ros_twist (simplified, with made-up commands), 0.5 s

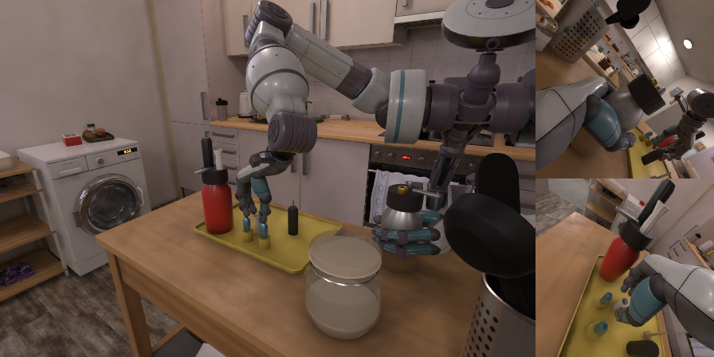R 523 -542 64, -1 0 -100, -51 -86 0, 38, tips 22 28 153, 30 86 154, 6 87 154. L 548 -236 82, -2 -100 -8, -100 2 1, 44, tips 22 -21 152, 30 -88 154, 6 -82 153. Base. Camera 1152 -271 409, -88 -33 -34, -34 94 -3

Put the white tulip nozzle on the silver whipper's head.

right_twist: {linear: {x: 0.000, y: -0.001, z: -0.034}, angular: {x: 0.00, y: 0.00, z: -0.01}}
right_gripper: {position: 0.038}
right_thumb: {thumb_x: 0.000, thumb_y: 0.000, thumb_z: 0.000}
right_index: {index_x: 0.000, index_y: 0.000, index_z: 0.000}
right_middle: {middle_x: 0.000, middle_y: 0.000, middle_z: 0.000}
left_twist: {linear: {x: 0.000, y: 0.000, z: 0.000}, angular: {x: 0.00, y: 0.00, z: 0.00}}
left_gripper: {position: 0.028}
left_thumb: {thumb_x: 0.000, thumb_y: 0.000, thumb_z: 0.000}
left_index: {index_x: 0.000, index_y: 0.000, index_z: 0.000}
left_middle: {middle_x: 0.000, middle_y: 0.000, middle_z: 0.000}
cmd_vel: {linear: {x: 0.000, y: 0.000}, angular: {z: 0.000}}
